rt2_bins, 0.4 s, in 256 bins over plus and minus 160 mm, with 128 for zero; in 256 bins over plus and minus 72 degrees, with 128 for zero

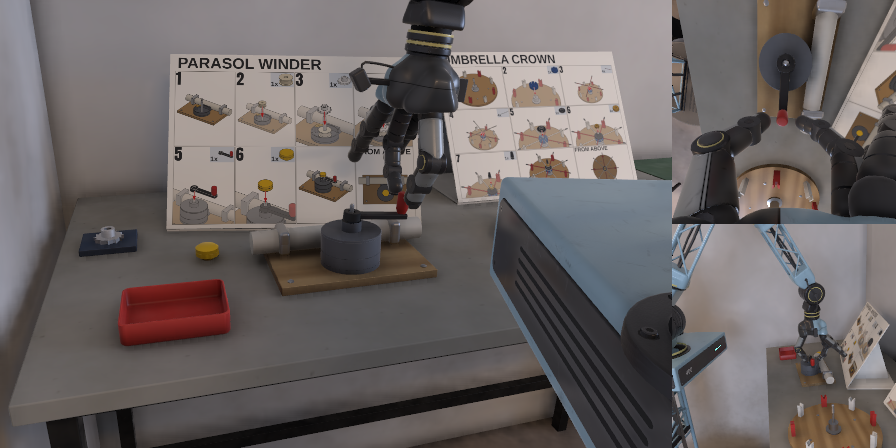R 542 255 899, -4 10 -99, 95 32 0, 33, tips 0 -30 175, 30 124 158, 0 26 177, -30 124 158. Camera -230 354 1139, 93 -1 -36, 0 -100 2

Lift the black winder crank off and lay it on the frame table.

0 128 128 120 128 128 128 216 128 129 129 128 132 125 128 128 129 128 132 125
